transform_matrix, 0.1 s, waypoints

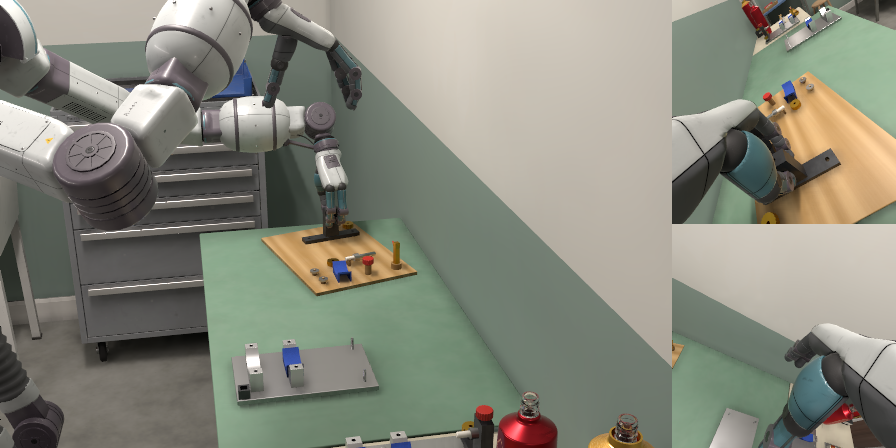R 700 -122 523, 0 0 -100, 100 0 0, 119, tips 21 -14 152, 30 130 154, 6 130 155. L 747 470 67, 1 1 -100, -36 93 1, 15, tips 22 -40 153, 33 -75 154, 9 -75 154. Camera 699 -1644 892, 3 93 -37, 100 -3 -2
right matrix: 0.001 1.000 -0.003 0.700 1.000 -0.001 0.002 -0.122 0.002 -0.003 -1.000 0.523; gripper: 0.119; thumb: 0.021 -0.014 0.152; index: 0.030 0.130 0.154; middle: 0.006 0.130 0.155
left matrix: -0.934 -0.356 0.005 0.747 -0.356 0.934 0.009 0.470 -0.008 0.007 -1.000 0.067; gripper: 0.015; thumb: 0.022 -0.040 0.153; index: 0.033 -0.075 0.154; middle: 0.009 -0.075 0.154

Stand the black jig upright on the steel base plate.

right matrix: 0.001 1.000 0.000 0.700 1.000 -0.001 0.001 -0.123 0.001 0.000 -1.000 0.524
left matrix: -0.933 -0.359 -0.009 0.747 -0.359 0.933 0.005 0.460 0.007 0.008 -1.000 0.083; gripper: 0.000; thumb: 0.024 -0.060 0.147; index: 0.032 -0.065 0.152; middle: 0.008 -0.067 0.151
